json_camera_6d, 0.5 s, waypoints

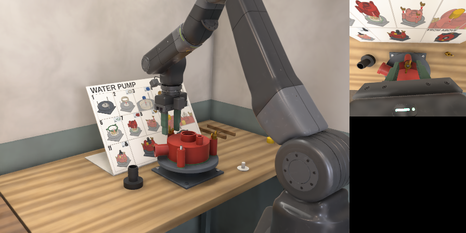R -13 42 1129, -1 96 28, 67 -20 72, 47. Base. Camera 484, 1 -96 -28
{"arm": {"position": [-0.013, 0.042, 1.129], "rotation": [-0.744, -0.194, 0.639, 0.668, -0.199, 0.717], "gripper": 0.047}, "base": [0.000, 0.000, 0.000]}

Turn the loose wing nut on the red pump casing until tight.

{"arm": {"position": [-0.013, 0.041, 1.128], "rotation": [-0.998, -0.035, 0.056, 0.064, -0.278, 0.959], "gripper": 0.047}, "base": [0.000, 0.000, 0.000]}
